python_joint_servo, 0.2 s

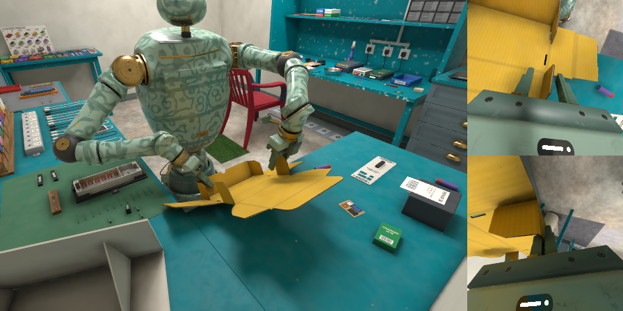R joints 32 55 -56 132 47 -61 -12, 412 -130 12, 48 49 -73, -84 0 -55, 3. L joints 105 5 -110 55 148 -103 78, 558 51 103, -24 -1 -97, 0 100 -1, 44. Torso joints 273. Base. Camera 1037 -489 578, -68 51 -53, 60 80 -1
right.servo_j([0.550, 0.962, -0.981, 2.309, 0.815, -1.060, -0.217])
right.gripper.move(0.003)
left.servo_j([1.825, 0.088, -1.924, 0.963, 2.585, -1.805, 1.366])
left.gripper.move(0.044)
torso.move(0.273)
base.move(0.000, 0.000, 0.000)

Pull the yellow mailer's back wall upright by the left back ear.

right.servo_j([0.553, 0.960, -0.983, 2.299, 0.824, -1.055, -0.221])
right.gripper.move(0.000)
left.servo_j([1.826, 0.086, -1.924, 0.957, 2.586, -1.807, 1.364])
